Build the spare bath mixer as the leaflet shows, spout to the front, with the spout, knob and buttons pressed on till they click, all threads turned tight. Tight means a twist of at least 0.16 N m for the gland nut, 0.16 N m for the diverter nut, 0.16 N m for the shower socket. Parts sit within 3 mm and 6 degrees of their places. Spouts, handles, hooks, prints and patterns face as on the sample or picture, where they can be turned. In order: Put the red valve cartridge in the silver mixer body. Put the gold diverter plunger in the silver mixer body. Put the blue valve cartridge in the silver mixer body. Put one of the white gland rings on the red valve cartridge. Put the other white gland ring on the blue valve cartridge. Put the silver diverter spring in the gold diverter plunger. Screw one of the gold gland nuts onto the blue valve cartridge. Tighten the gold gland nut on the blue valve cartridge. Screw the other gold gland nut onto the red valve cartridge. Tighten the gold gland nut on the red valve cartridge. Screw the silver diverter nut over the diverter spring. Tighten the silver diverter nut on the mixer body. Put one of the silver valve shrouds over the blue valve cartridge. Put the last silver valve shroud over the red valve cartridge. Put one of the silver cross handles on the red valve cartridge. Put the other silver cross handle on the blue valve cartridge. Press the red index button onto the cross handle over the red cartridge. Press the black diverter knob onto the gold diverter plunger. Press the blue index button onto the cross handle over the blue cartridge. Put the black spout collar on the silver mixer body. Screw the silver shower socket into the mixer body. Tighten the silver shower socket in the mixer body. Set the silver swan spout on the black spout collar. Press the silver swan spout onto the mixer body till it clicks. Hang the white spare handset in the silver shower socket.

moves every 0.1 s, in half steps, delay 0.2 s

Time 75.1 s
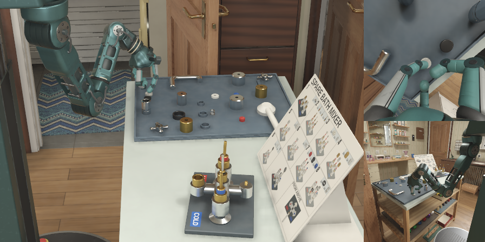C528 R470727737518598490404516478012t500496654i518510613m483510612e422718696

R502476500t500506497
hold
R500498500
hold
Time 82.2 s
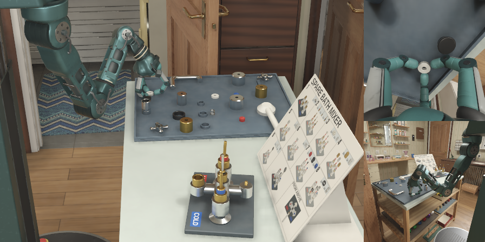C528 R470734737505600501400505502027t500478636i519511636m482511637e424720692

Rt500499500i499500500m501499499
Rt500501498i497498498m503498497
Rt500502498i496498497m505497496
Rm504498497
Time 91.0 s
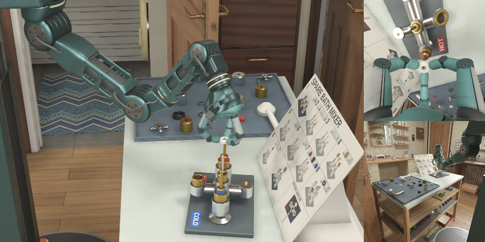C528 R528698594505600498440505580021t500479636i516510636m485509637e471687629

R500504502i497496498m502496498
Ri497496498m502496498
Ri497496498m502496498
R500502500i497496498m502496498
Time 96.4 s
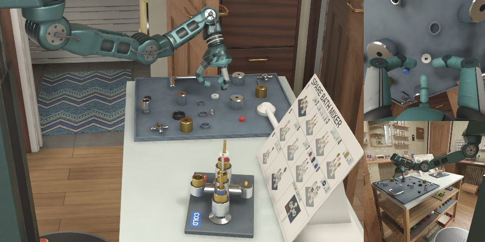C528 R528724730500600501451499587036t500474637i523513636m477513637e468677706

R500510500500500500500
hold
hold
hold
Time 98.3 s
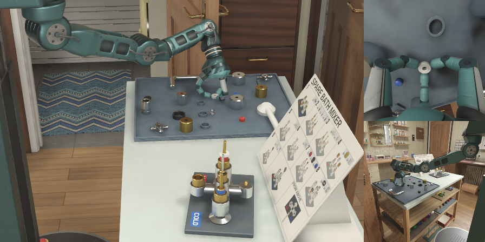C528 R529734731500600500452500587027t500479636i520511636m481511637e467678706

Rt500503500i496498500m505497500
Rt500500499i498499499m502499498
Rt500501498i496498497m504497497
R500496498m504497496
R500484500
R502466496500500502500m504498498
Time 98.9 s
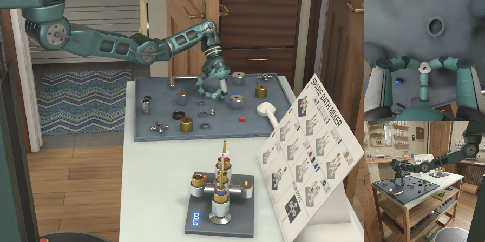C528 R528734731500600500452500587022t500481636i517510636m483510637e467678706

R506450488500500504500
R516444466500502506500i498499499m502499499
R529446438500502508500
R535454417500502510500t500501500
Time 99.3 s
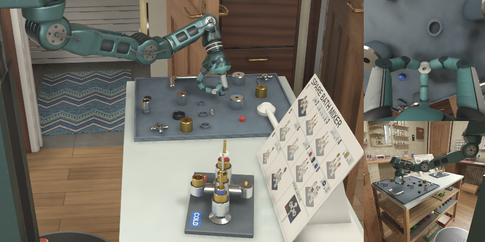C528 R529726729498600500452499587022t500481636i517510636m484509636e469675705

R539462405500502508500
R539470401502500506500
R537472401502500506500t500500499i498498498
R533474398500502506500
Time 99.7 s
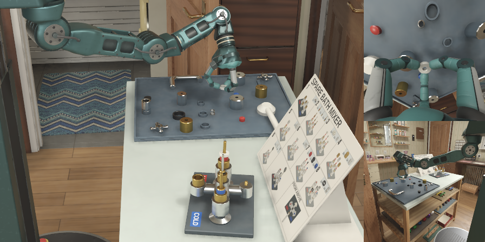C528 R537717711492600501453496588022t500481636i517510636m483510636e477673695

R529476396500502504500i498498498
R528480394502500502500t500501500i498498499
R526480394502500502500i498498499m502498499
R520478394i498498499m502498499
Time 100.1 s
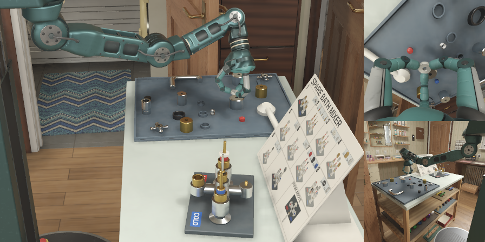C528 R544711689488599502454493589022t500480635i517510636m483510636e482670682

R516478394i498498499m502498499
R514480394502500500500i498498499m502498499
R510480392i498498499m502498499
R506480390i498498499m502498499
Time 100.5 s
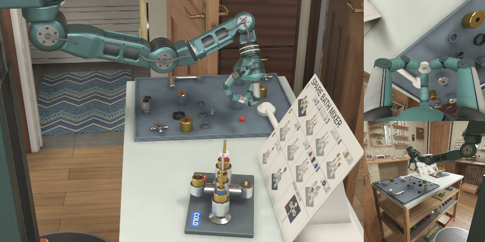C528 R548707666487599503454491588022t500480636i518510636m483510636e486669669

R502482392i498498499m502498499
R500480392500500498500i498498498m502498498
R496480392i498498498m502498498
R492480392500500498500i498498498m502498498
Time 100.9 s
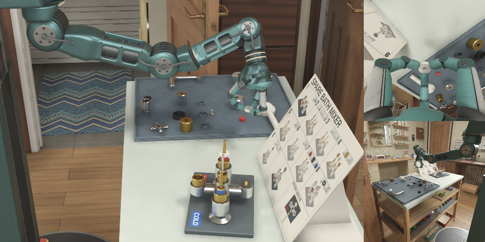C528 R549703642487599504454490588022t500480636i518510636m483510636e487667655

R488482394500500496500i498498499m502498499
R486482392498500496500i498498499m502498499
R482482394498500496500i498498499m502498499
R478480396498500496500i498498499m502498499
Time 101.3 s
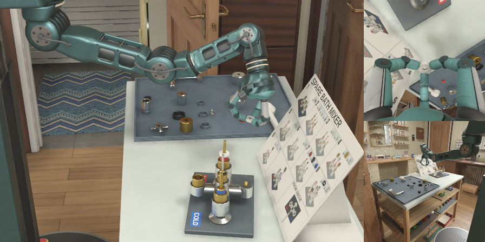C528 R547699619489599504454491588022t500480636i517510636m484510636e485665642

R476482396498498496500i498498499m502498499
R472482396498498496500i498498499m502498499
R468484396498500496500i498497499m502498499
R461488397498500496500i498497499m502498499
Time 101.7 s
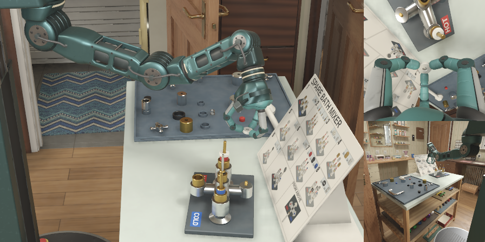C528 R542695596492600503453493588022t500480636i518510636m483510636e482663629

R457492399498498494500i498497499m502498499
R453494401496496494500i498497499m502498499
R449498407498496494500i498497498m502498498
R451502419498498496500i498497498m502498498
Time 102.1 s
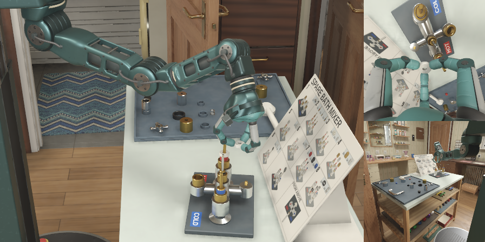C528 R534692574495600502452496588022t500480636i517510636m483510636e476663616

R461506439498498496500i498497498m502498498
R475510462498496496500i499498499m502498499
R488516484498498496500i499498499m501498499
R496516496i499497499m501498499
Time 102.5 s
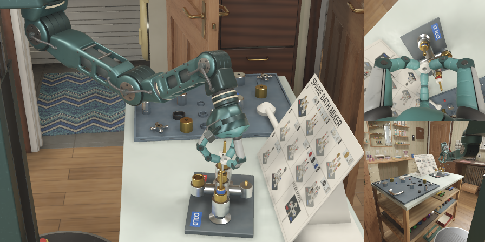C528 R525693558499600500450499587022t500480636i517510636m483510636e469666608

R500512500t500501499i498497499m501498499
Ri498497499m502498499
Ri498497499m502498499
Ri498497499m502498499
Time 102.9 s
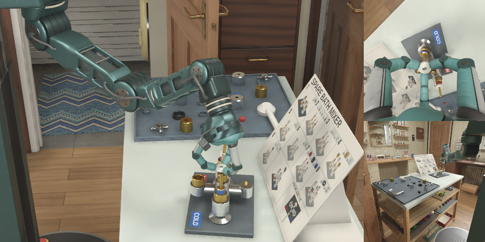C528 R524696556500600500449500586022t500481636i517510636m483510636e469668608

Ri498497499m502498499
Ri498497498m502497499
R500504500i498497498m502497499
R500510500i498497498m502497499
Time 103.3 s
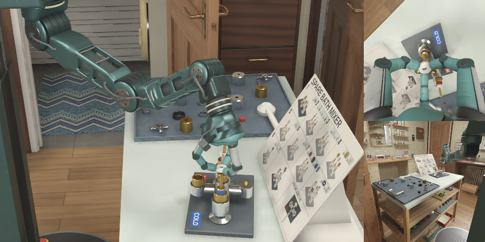C528 R524696556500600500449500586022t500481636i517510636m483510636e469668608

R500514502i498497498m502497498
R500514502i498497498m502497498
R500512500i498497498m502497498
Ri498497498m502497498
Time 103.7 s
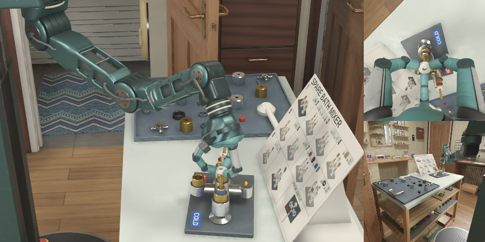C528 R524698557500600500449500586022t500481636i517510636m483510636e468670609

Ri498497499m502497499
Ri498497499m502497499
Ri498497499m502497499
R500506500i498497498m502497498
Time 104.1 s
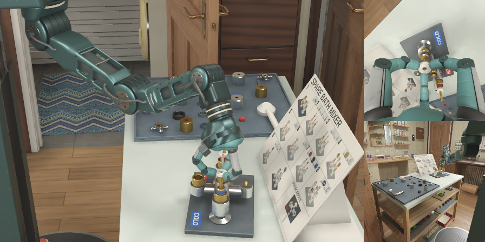C528 R524699556500600500449500586022t500481636i517510636m484509636e468670609

R500520500i498497498m502497498
R500532500i498497498m502497498
R500538502i498497498m502497498
R500532502i498497499m502497499
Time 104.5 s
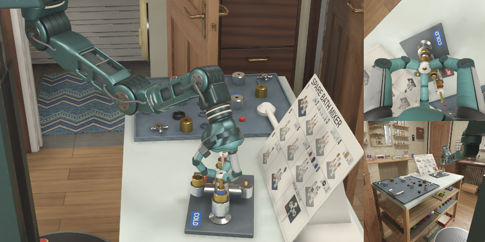C528 R524702556500600500449500586022t500481636i517510636m484509636e467672609

R500522500i498497499m502497499
R500514500i498497499m502497499
R500508500i498497498m502497498
Ri498497498m502497498
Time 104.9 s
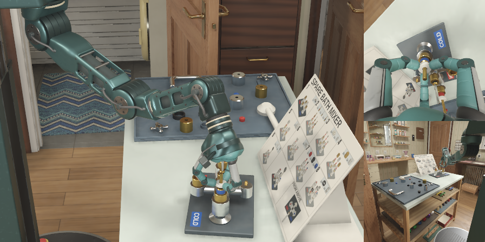C528 R524708557500600500449500586022t500481636i517510636m484509636e467675610

Rt500501500i498497498m501497498
Ri498497499m501497499
Ri498498499m501497499
Ri499498499m501497499
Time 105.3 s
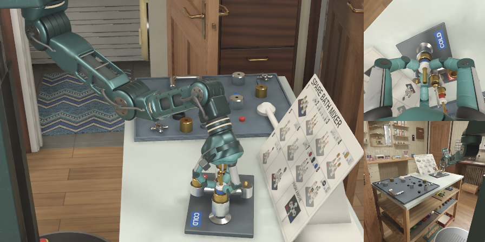C528 R524709557500600500449500586022t500481636i517510636m484510636e467675610

Ri499499499m501499499
Rt500500499i499500500m501500500
Rt500499500i501500500m499500500
Rt500498500i501501500m498501500
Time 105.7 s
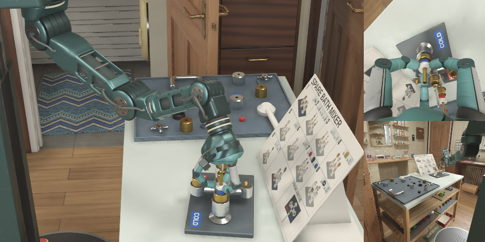C528 R524709557500600500449500586022t500481636i518510636m483510636e467675610

R500492500t500497500i502501499
R500482500t500496500i503501499m497502499
R500472500i502501500m497502500
R498472500
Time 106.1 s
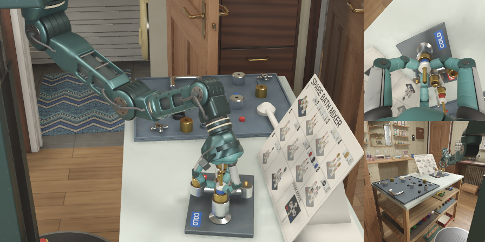C528 R524708556500600500449500586027t500478636i519511636m482511636e467674610

R498478502t500499501
hold
Ri501500501
hold
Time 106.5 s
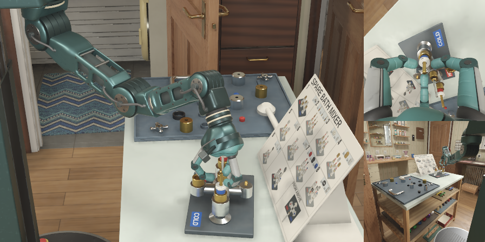C528 R524703557500600500449500586031t500476636i521512636m479512636e467672609

hold
Rt500498502i502501502m498501502
Rt500485511i513507511m487508511
Rt500467516i532518517m468518517
Rt500452513i542524514m458524514
Rt500460505i538522505m462522505
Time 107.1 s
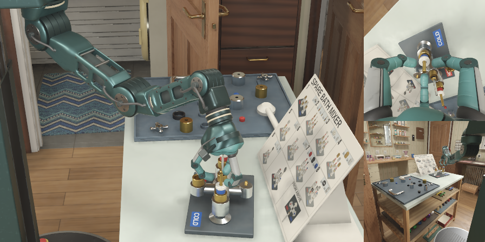C528 R524703557500600500449500586049t500466644i528516644m472516644e467672609

Rt500473499i523513498
Rm490506498
Ri504502499
hold
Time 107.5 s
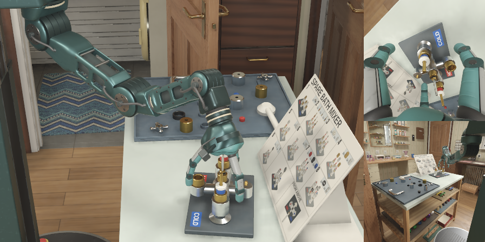C528 R524703557500600500449500586143t500421654i569540654m431540654e467672609

hold
R508494510500496502500t500510500i494497500m504497500
R516488524500494502500t500513500i489494500m509495500
R523482540500492502500t500512500m510494500
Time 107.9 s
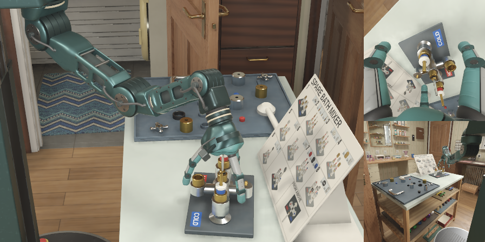C528 R524703557500600500449500586148t500416652i573542653m428542653e468672610

R527478552502490502500t500507500i491495500m509495500
R533472562502486502500t500505500i491495500m509495500
R535472567500484502500t500504500i490494500m509495500
R533472570500484502500t500505500i491495500m509495500
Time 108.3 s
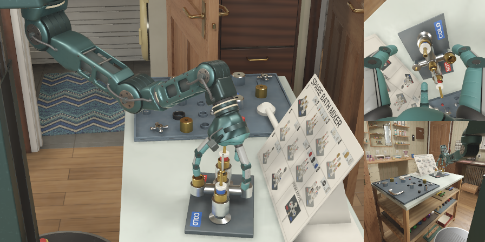C528 R529698566498600500443499582122t500431653i561535653m440535653e472670614

R533474572500486502500t500507500i490494500m509495500
R531476574500484500500t500508500i490494500m509495500
R529480576502484500500t500508500i490494500m510494500
R527488576502484500500t500508500i490494500m510494500
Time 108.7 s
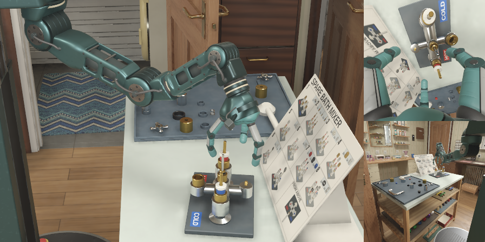C528 R535693579497600500435498576103t500437653i550529653m449529653e476669620

R525492578500484500500t500508500i490494500m510494500
R523500580500482500500t500508500i489494500m510494500
R521504580502482500500t500509500i489494500m511494500
R517510580502484502500t500512500i489494500m511494500
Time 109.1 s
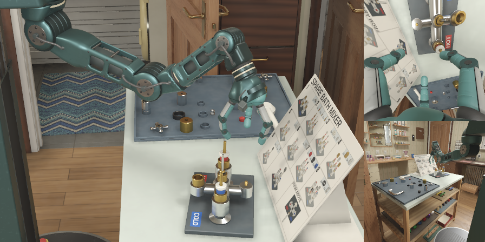C528 R542690598497600500425498566075t500448653i537521653m462522653e480671631

R513516578502484502500t500512500i489494500m511493500
R511520578502484500500t500513500i490494500m511493500
R509522580500484500500t500513499i495497499m506497499
R505524580500484500500t500513499i496498499m505497499
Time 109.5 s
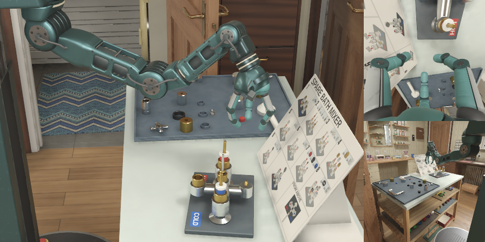C528 R545693615497600500417497556046t500462653i524514653m475514653e482675640

R501524580502482500500t500502500i496498499m504498499
R499524578502484502500t500502498i492496497m508495497
R497524578502484502500t500503500i499500500m501500500
R493522578502484500500
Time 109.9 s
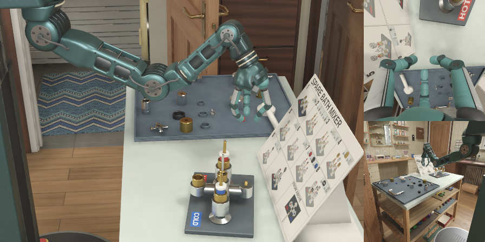C528 R546698633497600500411497545029t500473652i518510652m482510652e481681649

R489522580502484500500t500502501
R487522578502484500500t500499500i501500500m499500500
R485522578502484502500t500503499i496497498m505497498
R481522578500484502500t500502500i501501500m499500500
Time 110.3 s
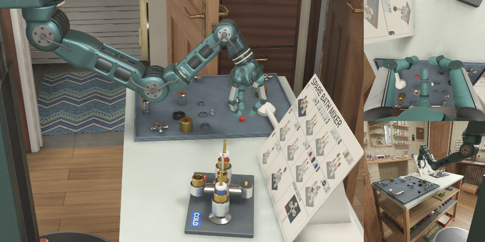C528 R545703650496600500406496535026t500476652i518510652m482510652e478686658

R479520578500484500500t500501500i499499500m501499500
R475520576502484500500t500503499i496498499m504498499
R473520576502484500500t500504499i495497498m505497498
R471520574502484500500t500500501i503502501m497502501
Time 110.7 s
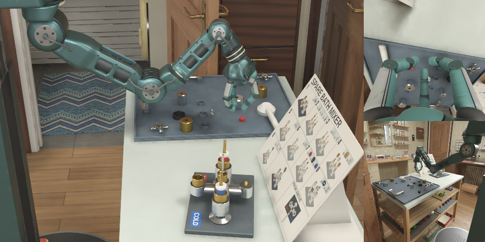C528 R540707667496600500403496523023t500478652i516509651m484509652e474692667

R469522574500484500500
R465520573500484498500t500498501
R463520569500484498500
R465522564502484498500
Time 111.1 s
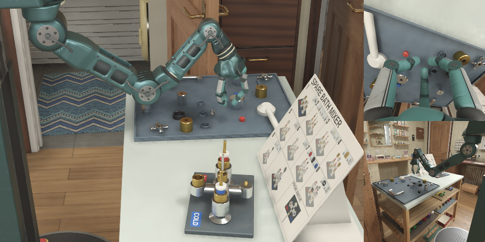C528 R534712683496600500401496511023t500479652i517510652m483510652e469697675

R467522558502484498500
R475522542500484496500
R484522528500486496500
R492522514500490498500
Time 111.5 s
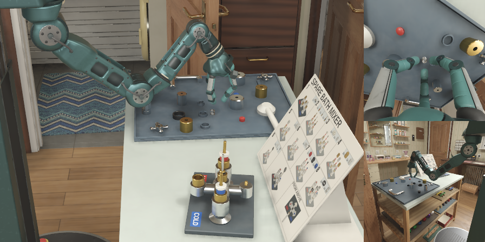C528 R526716696498600500400498499025t500479652i518511652m482510652e462703680

R496522504
R500516500
R500510500
hold
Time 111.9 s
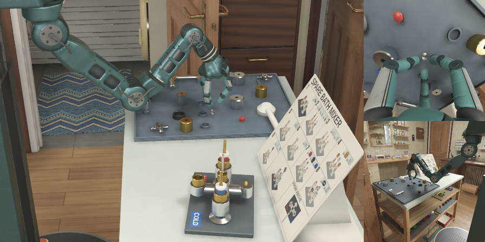C528 R525721699500600500400500493025t500479652i518511652m482510652e459705680

hold
hold
R502518498
R502536498
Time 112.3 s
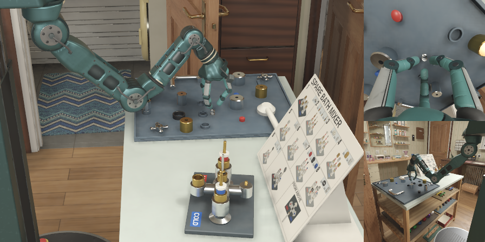C528 R525722699500600500400500493025t500479652i518511652m482510652e459706680

R500536500
R500524500
R500514500
R500508500
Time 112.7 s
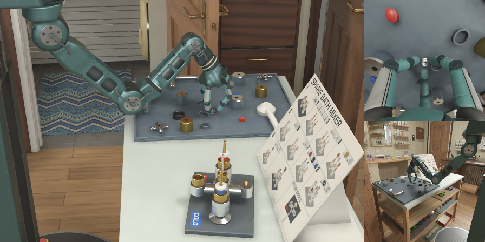C528 R525728698500600500400500493025t500479652i518511652m482510652e457708679

hold
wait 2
Rt500505500i497498500m504498500
hold
Rt500505500i496498500m504498500
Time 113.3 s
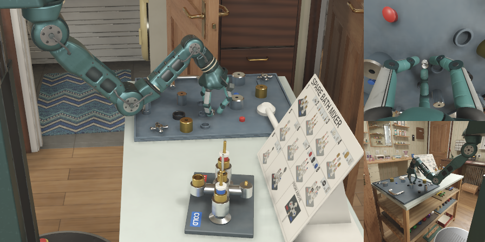C528 R525729698500600500400500493025t500479652i518511652m482510652e456708678

Rt500505500i496498500m504498500
Rt500505500i496498500m504498500
Rt500505500i496498500m504498500
Rt500501499i499499499m502499499
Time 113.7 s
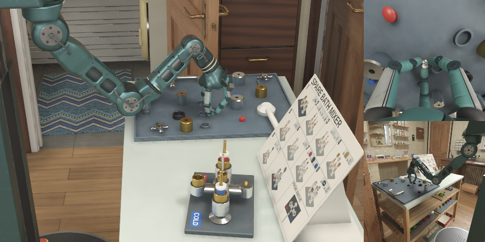C528 R525729698500600500400500493014t500486652i514508652m486508652e456708678

Rt500504498i494497497m506497497
Rt500505497i493496496m507496496
hold
R500494500
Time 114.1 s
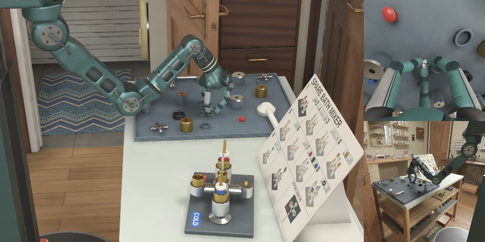C528 R525729698500600500400500493012t500487652i513508652m487507653e456708678

R500482500
R502472496500504500500
R506468488502508502500
R516468470502514504500
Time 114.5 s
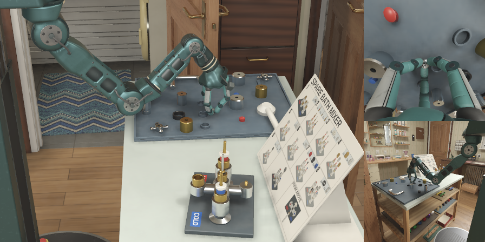C528 R525727698500600500400500493011t500487652i513508652m488507652e457707679

R529470446500520504500
R537472425500522502500
R539470411500524502500
R537470405498524500500
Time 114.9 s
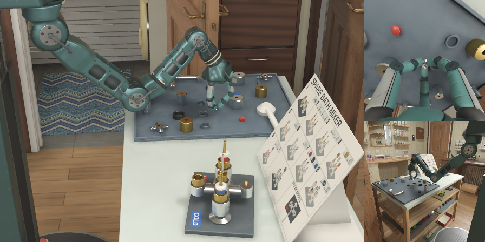C528 R529720690498600501400498505011t500487652i513508652m488507652e464702675

R535470403498524500500
R531470402498524500500
R525468400498524498500
R519468400498524498500
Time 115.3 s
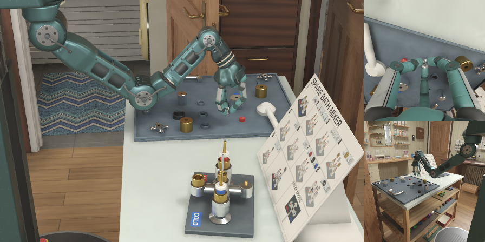C528 R537714669497600501403497523011t500487652i513508652m488507652e471696666

R515466398498524498500
R511464398498524498500
R507464398498524498500
R503464398498524498500
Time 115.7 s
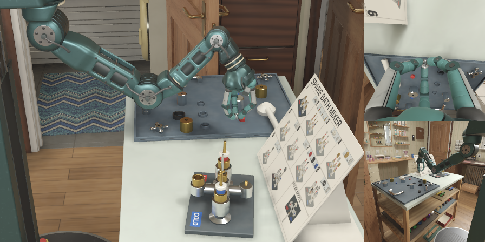C528 R542707648498600500408498540011t500487652i513508652m488507652e476690655

R497464398498524498500
R491464400498524498500
R487464400498524498500
R483464400498524498500
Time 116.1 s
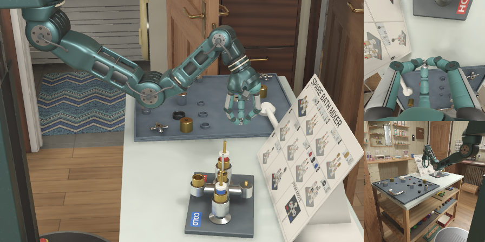C528 R542699626499600500417500556011t500487652i513508652m488507652e478683644

R479466402498522500500
R473470402498522500500
R467474402500522498500
R463480401500522498500
